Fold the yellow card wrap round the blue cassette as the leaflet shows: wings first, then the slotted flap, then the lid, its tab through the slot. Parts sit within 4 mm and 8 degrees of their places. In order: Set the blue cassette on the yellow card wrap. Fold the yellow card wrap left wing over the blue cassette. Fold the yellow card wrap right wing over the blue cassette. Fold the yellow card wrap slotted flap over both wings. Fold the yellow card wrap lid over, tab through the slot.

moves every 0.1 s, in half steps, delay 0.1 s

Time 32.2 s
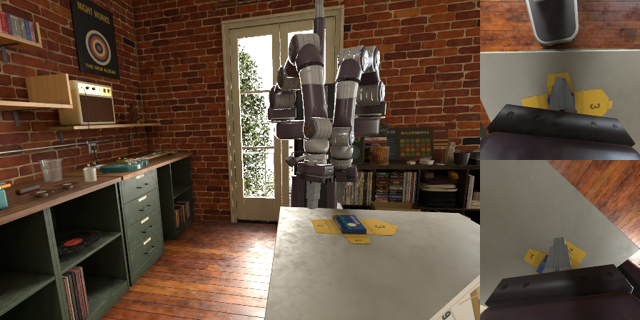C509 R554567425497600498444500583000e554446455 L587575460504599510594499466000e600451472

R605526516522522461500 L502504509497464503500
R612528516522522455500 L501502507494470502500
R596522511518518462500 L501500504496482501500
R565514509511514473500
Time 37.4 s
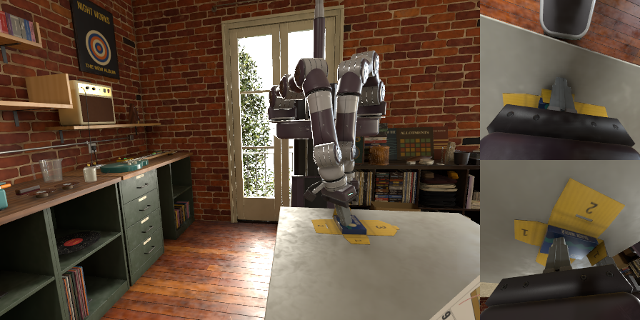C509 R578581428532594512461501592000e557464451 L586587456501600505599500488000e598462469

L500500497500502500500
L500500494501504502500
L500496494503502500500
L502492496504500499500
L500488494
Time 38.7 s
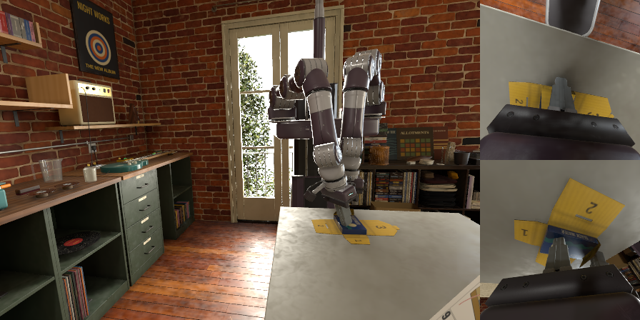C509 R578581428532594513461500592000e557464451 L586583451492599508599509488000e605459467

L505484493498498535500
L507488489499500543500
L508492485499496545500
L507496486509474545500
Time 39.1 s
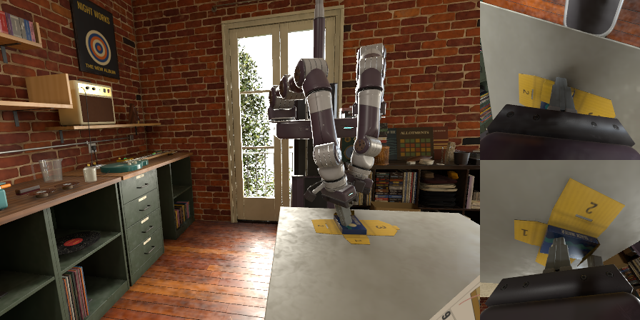C509 R578581428532594513461501592000e557464451 L587580449466594507593535488000e621463472

L502496490526450543500
L501494492546430537500
L501492492564420527500
L501494492577416517500
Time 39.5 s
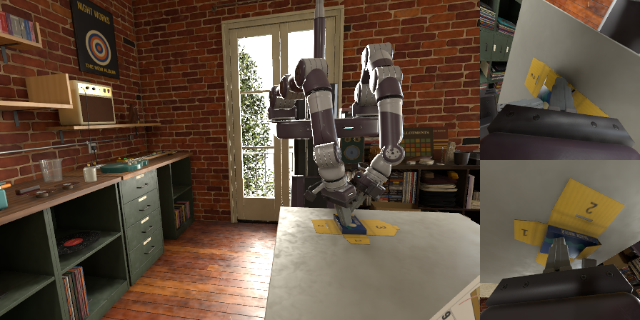C509 R578581428531594513461500592000e557464451 L587579447438578506574557536000e631470469

L502496490582418507500
L503500487582422499500
R501506507 L503504487577430493500
R501494507 L501508492553452492500
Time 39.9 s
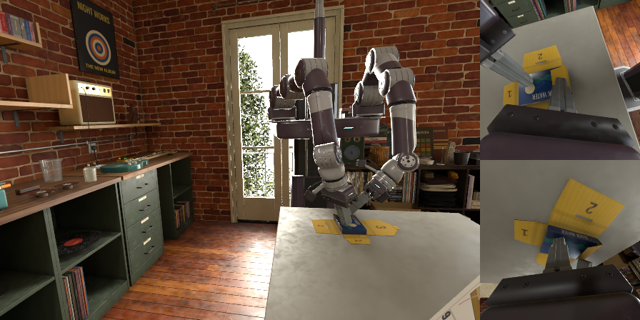C509 R578581428531594513461500592000e557464451 L588579444430571510530517594000e633473461

R501480502500494503500 L500510494529476494500
R502472475492464512500 L502506499512490498500
R503480448485434523500
R502494431479420525500 L501506502
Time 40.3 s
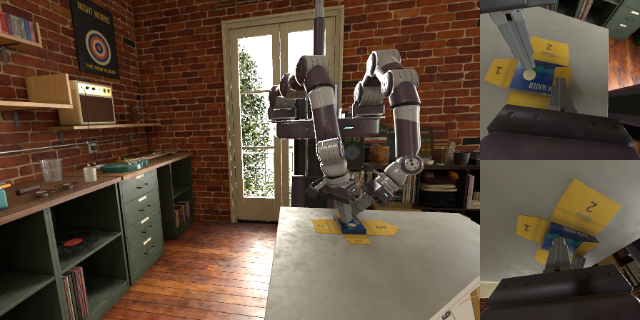C509 R578577425523596514445501583000e561462452 L588580443430570512513496599000e633474459

R501502423474416525500
R498508426473420520500
R499510433472426516500
R499508449476442509500
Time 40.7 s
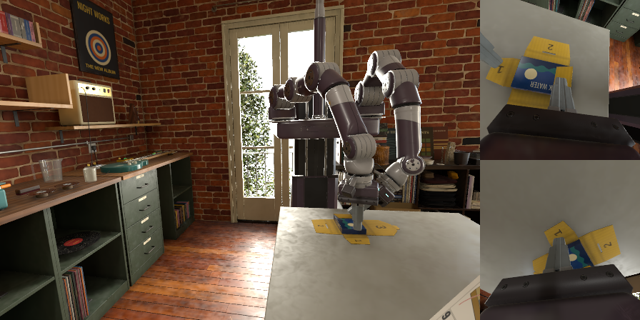C509 R578578409502600504407500537000e567470452 L588580442429570511513497599000e633474459

R500506463483460504500 L498506504500502497500
R500502479488480502500
hold
L500506506
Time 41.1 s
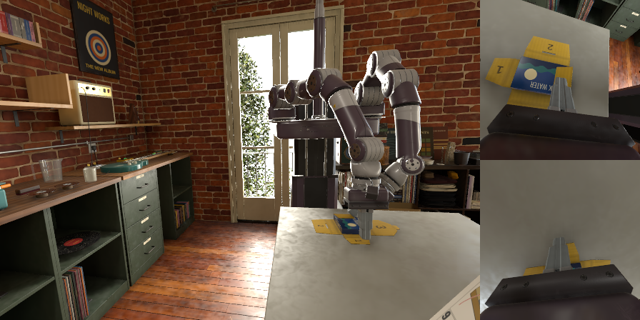C509 R578580402499600493401500513000e568471452 L588580442430570512513496599000e633474459

hold
hold
R498500501500498500500
R497508500500500500500
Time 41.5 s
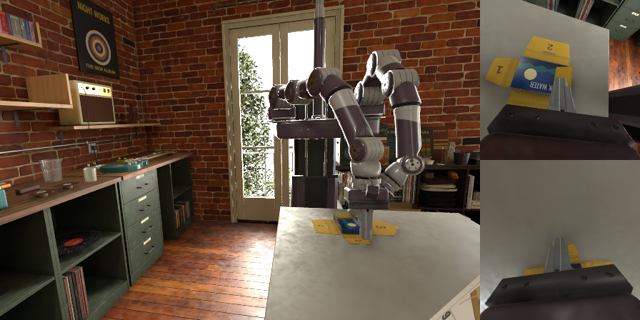C509 R578580402499600493401500512000e568471452 L588580442430570512513496599000e633474459

R495522497500504500500 L500508506
R495528497500504500500 L500510506
R497524500
R498516501
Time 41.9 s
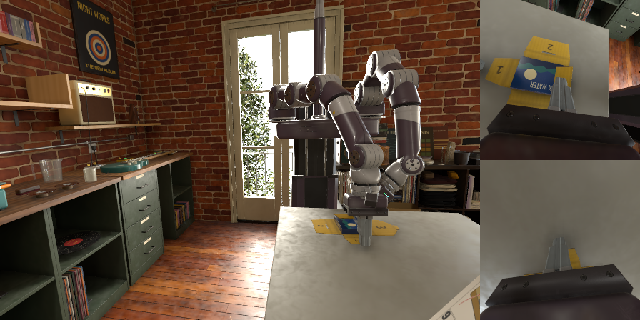C509 R577585401499600493401500515000e567477452 L588580442430570512513496599000e633474459

R498512501
R498506501
hold
hold
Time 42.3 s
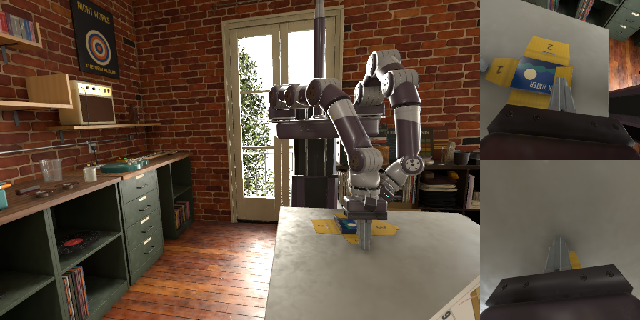C509 R577586401499600493401500515000e567479452 L588580442430570512513496599000e633474459

R501504507
R499504511
R500504516
R501502517 L500510506
R502496514
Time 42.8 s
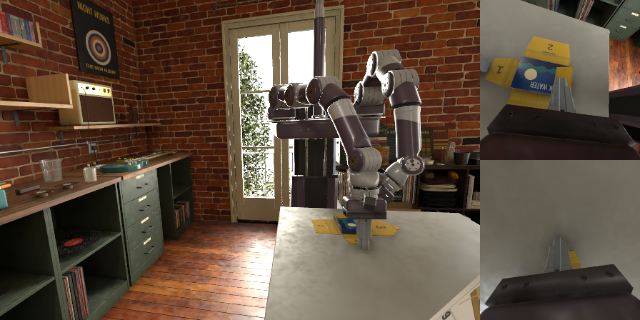C509 R577586402499600492401500514000e568477452 L588580442430570512513496599000e633474459

R501490507
R498492501
R497496497
R499504496
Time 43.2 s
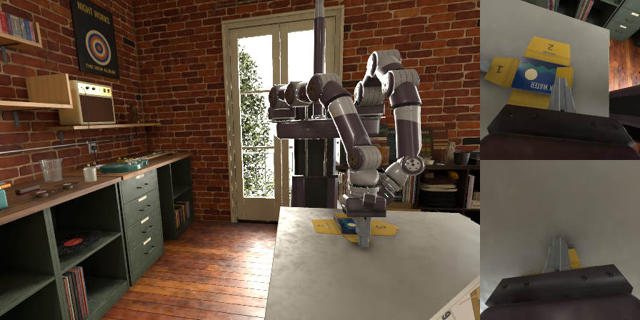C509 R577585403499600493401500514000e567476452 L588580442430570512513496599000e633474459

R500508500
R499506508
R501500510
R501496510
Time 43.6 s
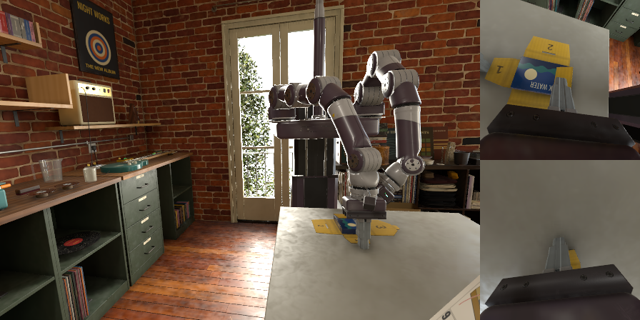C509 R577586403499600493401500515000e567477452 L588580442430570512513496599000e633474459

R501492510
R502488512
R500486513503500500500
R502486514513500497500
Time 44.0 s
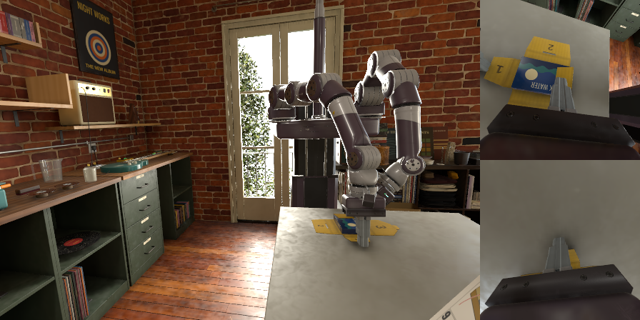C509 R577584403499600492401500515000e568474452 L588580442430570512513496599000e633474459

R501488517525500495500
R500486518530500496500
R496488524530500496500
R496490529
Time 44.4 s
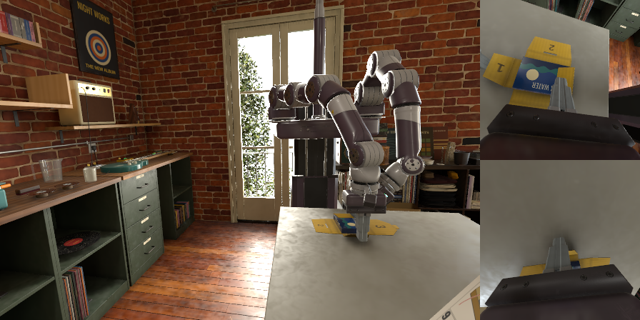C509 R578582407501600510401500515000e566479452 L588580442430570512513496599000e633474459

R493496535503500500500
R492502530490500503500
R491508521481500503500
R493516511480500504500
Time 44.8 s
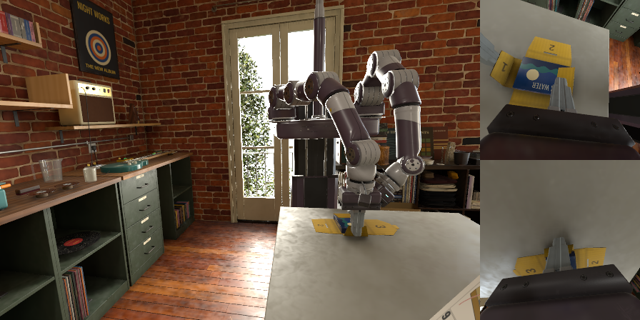C509 R576582413501600509401500515000e566470452 L588580442430570512513496599000e633474459

R494520502483500504500
R496518498490500501500
R499514498
R500510497
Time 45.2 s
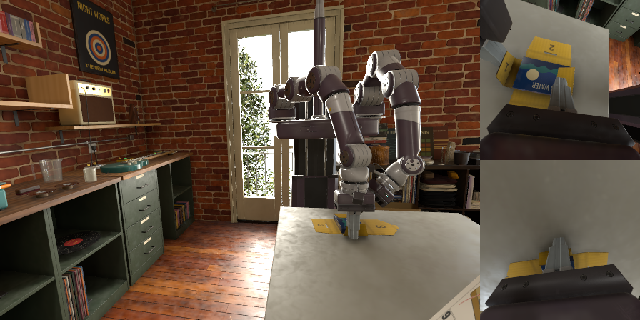C509 R575586413500600498401500515000e567471452 L588580442430570512513496599000e633474459

R500506497
R499502498
hold
hold
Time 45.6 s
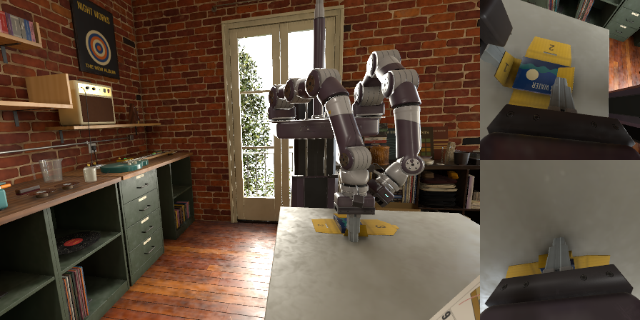C509 R575587413500600499401500515000e567472452 L588580442430570512513496599000e633474459

R500502506
R499500511498502501500
R499496511
R499492508
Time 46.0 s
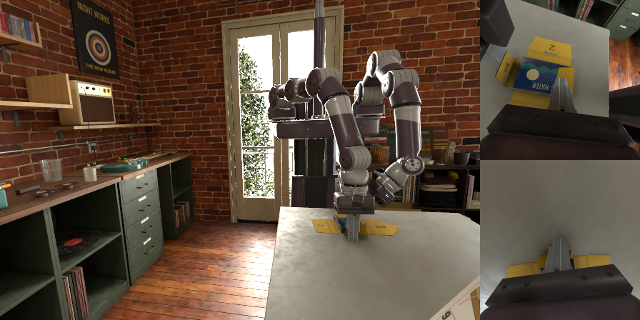C509 R575586413499600498401500516000e567470452 L588580442430570512513496599000e633474459

R501490510
R501488510
R500490513502500499500
R499492514
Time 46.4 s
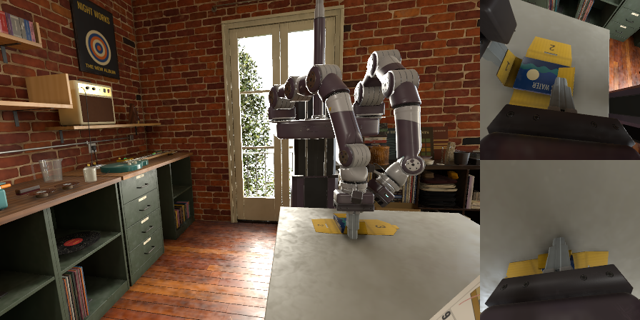C509 R575584414499600498401500516000e567467452 L588580442430570512513496599000e633474459

R499494517
R500496516
R499496514
R498494510
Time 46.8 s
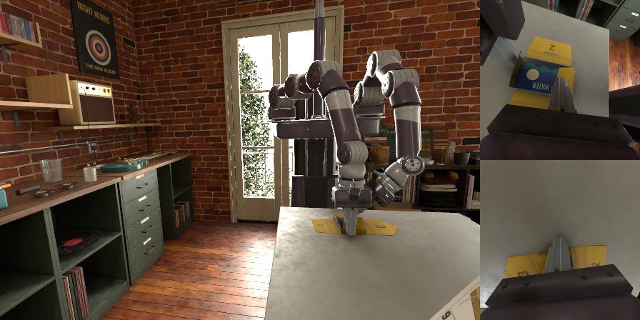C509 R575583418500600498401500516000e567465453 L588580442430570512513496599000e633474459

R495488507
R494486508
R495490512
R496496517
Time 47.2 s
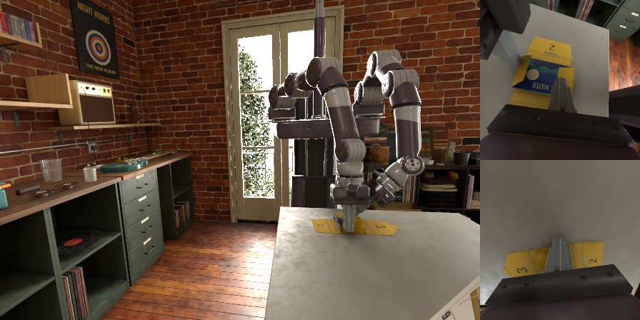C509 R574581419500600498401500516000e567462453 L588580442430570512513496599000e633474459

R497500518498500501500
R499504517496500501500 L501508507496502498500
R501506510 L502502512484502503500
R501506507497500500500 L504496515474502509512
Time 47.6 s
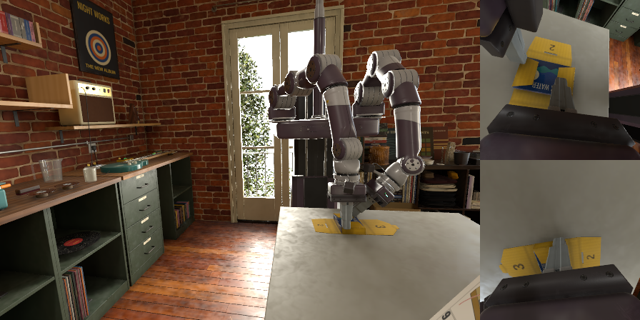C509 R574581422500600496401500516000e568461454 L588580442429570511513499599000e633473460

L501494504480502507500
R500506506 L499494490491502502522
L496496483500502500500
L496498480503500500519
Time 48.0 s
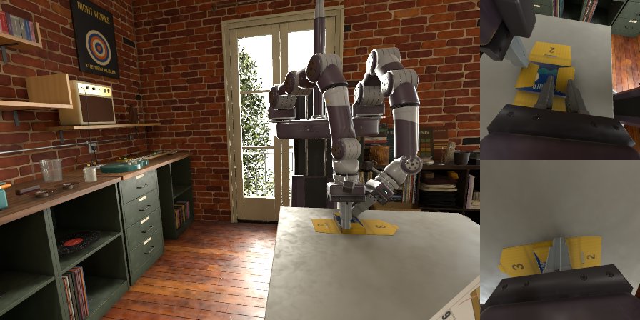C509 R574581422500600495401501516000e568460454 L589579442427568504514510598028e634473461

L497498481504500499500
L497498481504500499519
L495498481504500499500
L496498480504500499517
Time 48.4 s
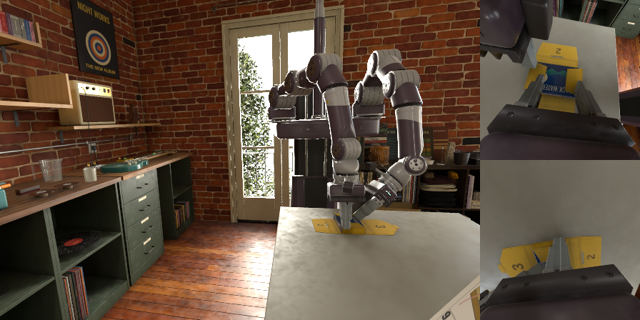C509 R574581422500600495401501516000e568460454 L588579437427568506514506599066e634475459

L497500484506500498500
L498502488506500498500
L499504496504500499500
L500506500504500499489
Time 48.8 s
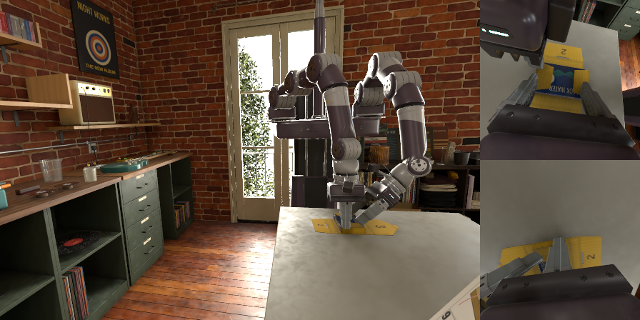C509 R574581422500600495401501516000e568460454 L587579434428568510515502599083e633476457

hold
hold
L498502501
R498504504 L498504501
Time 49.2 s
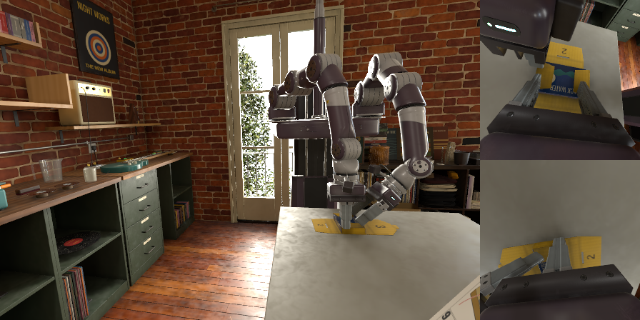C509 R574581422500600495401501516000e568460454 L587579434428568511514499599072e633477456

R493496504 L498506501
R485486504498504501514 L500508503
R471480506498518501500
R459480513500536500525 L498508504
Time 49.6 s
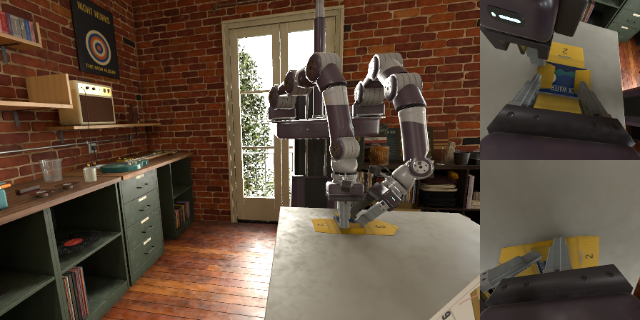C509 R572580423499600494402500519014e566457454 L587579433428568511514499599072e634477456

R453482519500560500500
R453484521500578500514
R454492526500586500500
R456498532500586500514
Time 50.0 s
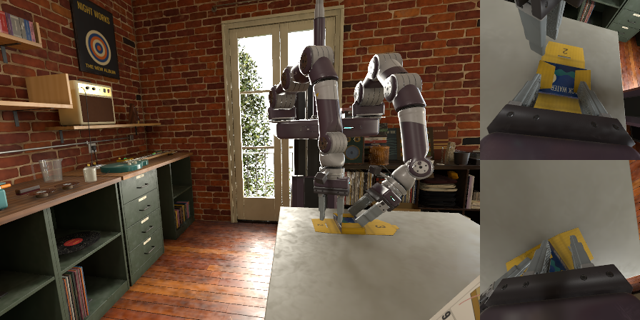C509 R562576427497600495422501562041e560453454 L587580433427568511514500599072e634477456

R460504536501588502500
R464508538501586502511
R467512538501584502500
R471510534500576500506
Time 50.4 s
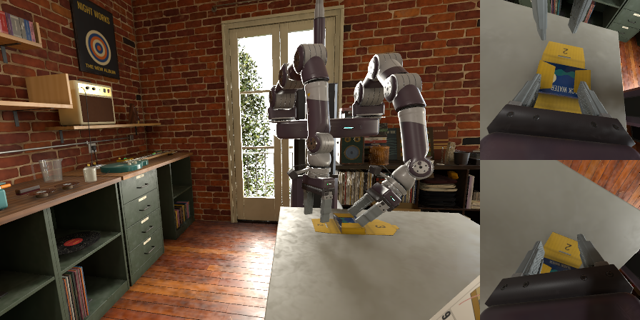C509 R554578435494600498476500597066e555453454 L587580433427568511514500599072e634477456

R478508526500558500500
R485506520501540502500
R492502512501522502500
hold
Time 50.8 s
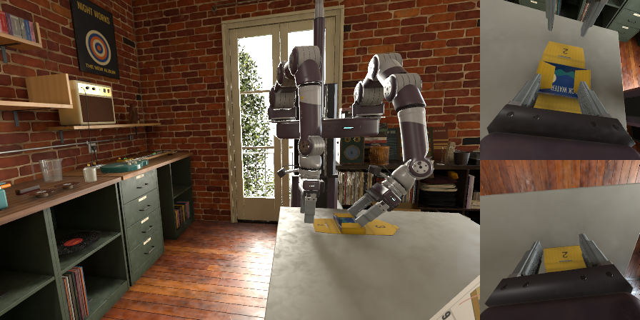C509 R549579440493600501515500599072e553454455 L587580433427568511514500599072e634477456

hold
hold
hold
hold
R503500500
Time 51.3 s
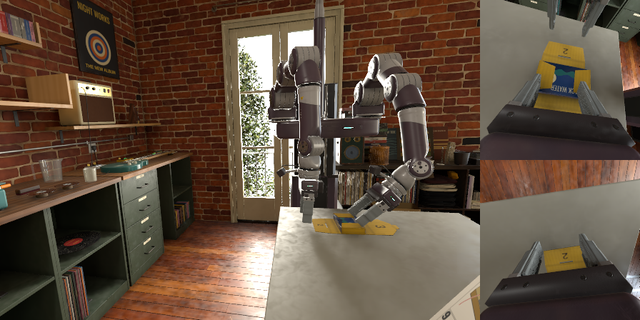C509 R549579440493600501516500599072e553454455 L587580433427568511514500599072e634477456

hold
hold
hold
R505516506
R508530509
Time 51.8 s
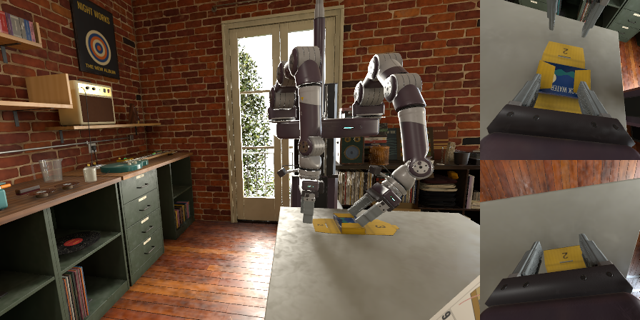C509 R550580440493600501516500599072e553455455 L587580433427568511514500599072e634477456

R506528508
R504520505
R501514502
R501510502
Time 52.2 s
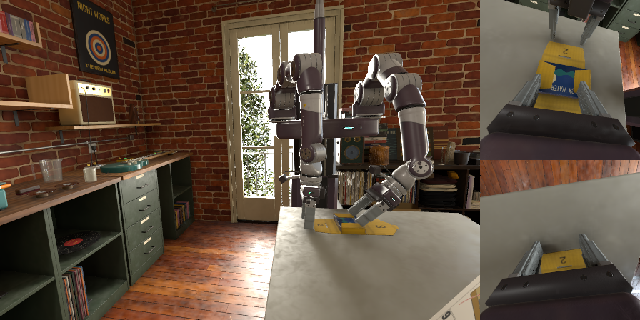C509 R551586441493600501516500599072e554460454 L587580433427568511514500599072e634477456

hold
hold
hold
hold
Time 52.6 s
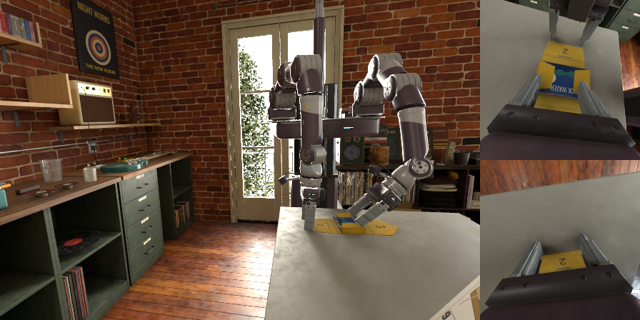C509 R551586441493600502516500599072e554460454 L587580433427568511514500599072e634477456

R500504500498502501500
hold
hold
hold
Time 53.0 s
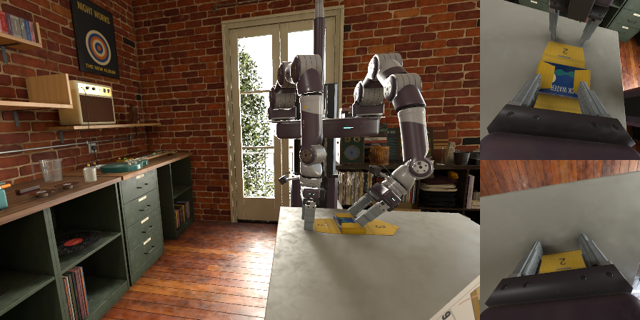C509 R551586441493600501517500599072e554460454 L587580433427568511514500599072e634477456

R506504498
R510506497
R513506497
R513504497
R512496498
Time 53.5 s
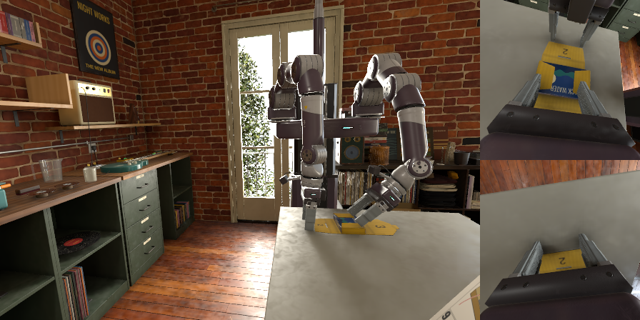C509 R552586441493600502516499599072e556460454 L587580433428568511514500599072e633477456

R509490498
R499490498
R493498501
R494504502
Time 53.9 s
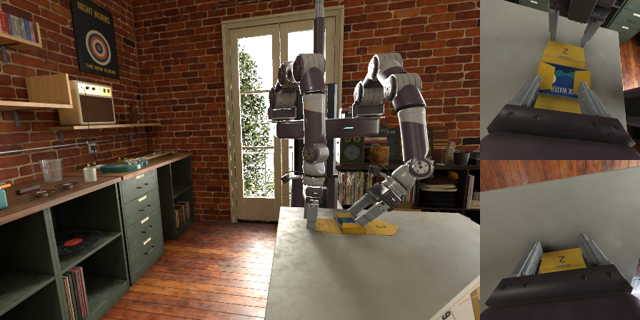C509 R552585441493600501516500599072e555459455 L587580433427568511514500599072e634477456

R500508500
R506506500
R510500499
R510496499
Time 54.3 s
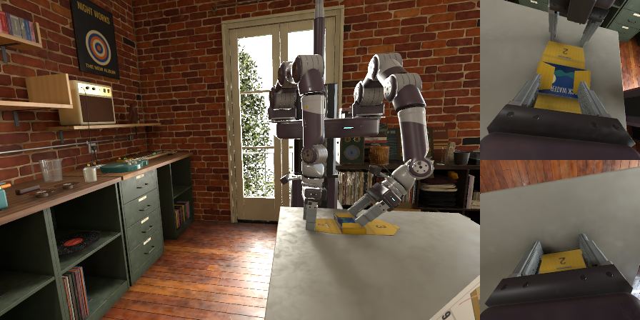C509 R552586441493600501516500599072e556460455 L587580433427568511514500599072e634477456

R507492499
R506486498
R507484499499500496500
R510482499498500488500
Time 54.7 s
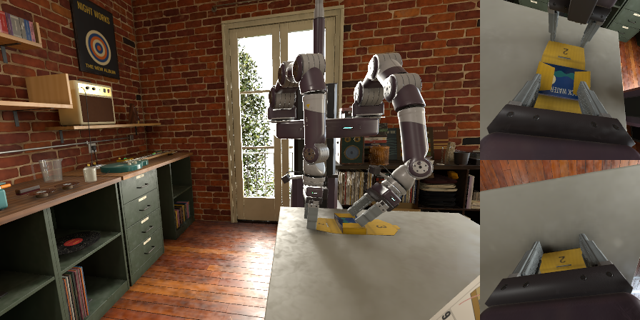C509 R553584441493600501517500599072e556458455 L587580433427568511514500599072e634477456

R512482498497500481500
R513482500495500475500
R517482499494500468508
R532480494493500467500
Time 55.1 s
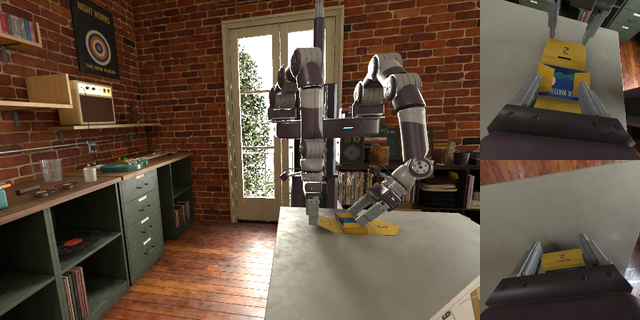C509 R555581441504600501517499599072e551455456 L587580433427568511514500599072e634477456

R540482492492500478507
R536496493500500500500
R535510495504500517500e554506483
R526522497505500525500e555516488
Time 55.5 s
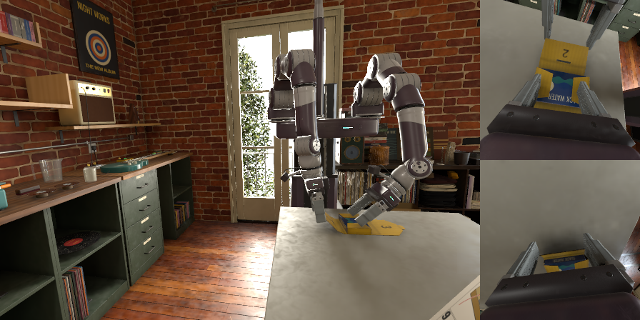C509 R562579439513599498517500599087e556455458 L587580434428568511514500599072e634477456

R514526498504500523500
R503528500502500514500
R497524503
R498518501500500503500
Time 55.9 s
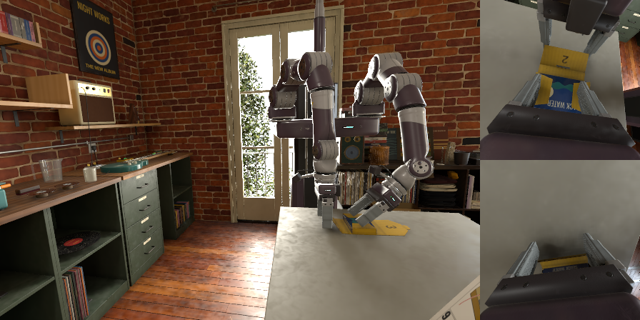C509 R564584439499600500517500599087e561460456 L587580433427568511514500599072e634477456

R498514501
hold
hold
R501500502500500500485 L503500503500502500500
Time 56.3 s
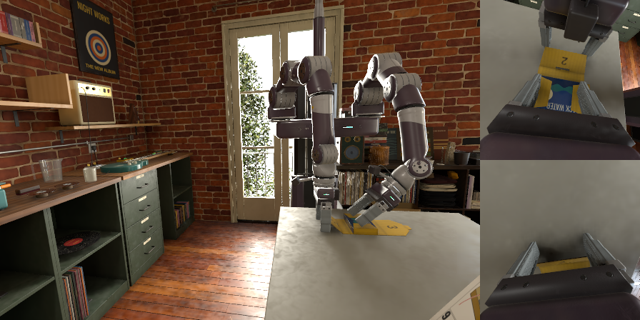C509 R563586439498600500517500599087e561461456 L587580433427568511514500599072e634477456

R501496502 L505496503
L518494500
R500496503 L533494499
L536496499
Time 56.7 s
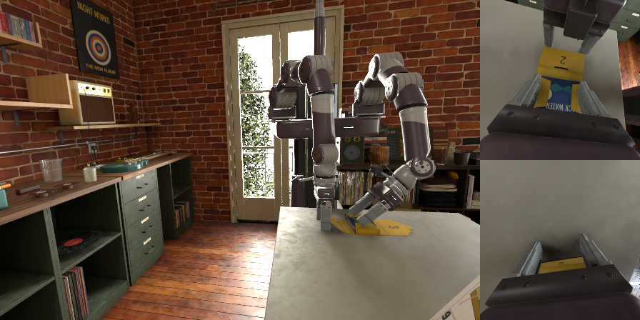C509 R563586439498600500517500599072e562460456 L590579433427568511515500599072e636476456

L533500499
L520504499
R498500501 L506508500
L498508501
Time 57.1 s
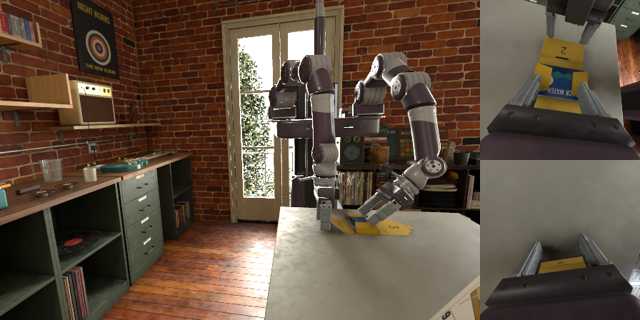C509 R563586439498600500517500599072e561460456 L596579432427568511515500599072e639477456

L500510503
hold
hold
hold
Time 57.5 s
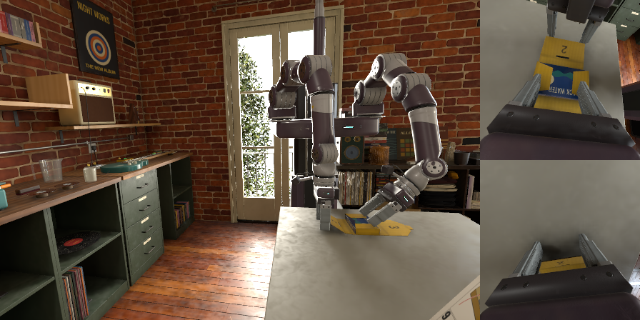C509 R563586439498600500517500599072e561460456 L596580432427568511515500599072e640478455

R504496499
R509490495
R513484494
R517482496
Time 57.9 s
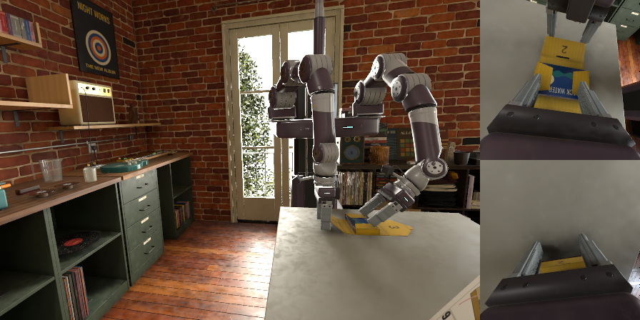C509 R564584438498600500517500599072e563459456 L596580432427567511515500599072e640478455

R519482497500500500500
R519484497500500500508
R522486498
R524488498500500500515
